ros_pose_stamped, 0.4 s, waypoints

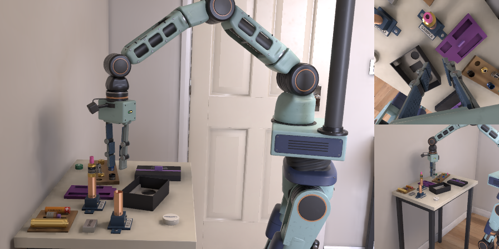R 541 311 117, 0 1 -100, 94 -34 0, 32. Base. Camera 104 1507 498, 18 -96 -21, -98 -20 3
pose: {position: {x: 0.5413, y: 0.3105, z: 0.1167}, orientation: {x: -0.820, y: -0.573, z: -0.002, w: 0.002}}
gripper: {position: 0.0320}
base: {forward: 0.0000, left: 0.0000, turn_left: 0.000}

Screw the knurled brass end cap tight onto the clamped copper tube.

pose: {position: {x: 0.5994, y: 0.2089, z: 0.1064}, orientation: {x: -0.673, y: -0.740, z: -0.002, w: -0.001}}
base: {forward: -0.0003, left: 0.0001, turn_left: 0.000}
